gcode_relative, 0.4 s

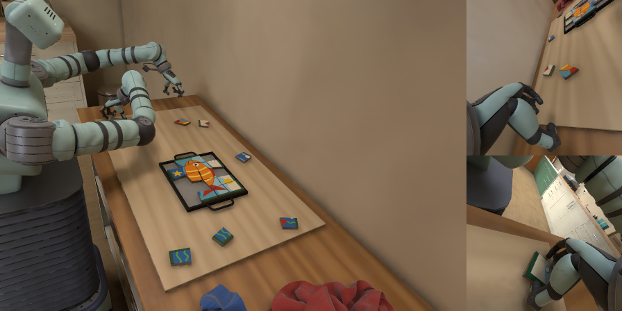R 382 195 20, 0 0 -100, -73 68 0, 33, tips 13 8 92, 13 70 92, 5 37 62. L 653 238 76, -1 -1 -100, -62 78 0, 27, tips 13 -12 91, 13 -66 92, 6 -37 62. Base. Camera 193 -1001 627, 46 70 -54, 86 -49 10

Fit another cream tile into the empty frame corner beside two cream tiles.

T1 G91 G1 X0.1 Y0.0 Z-1.5 A0.0 B0.0 C0.0 S12.0
T1 M100 (thumb) 0.1 6.6 -0.9
T1 M100 (index) 0.4 -7.0 -1.6
T1 M100 (middle) 0.0 -0.1 -1.0
T2 G91 G1 X0.0 Y0.0 Z0.0 A0.0 B0.0 C0.0 S26.9
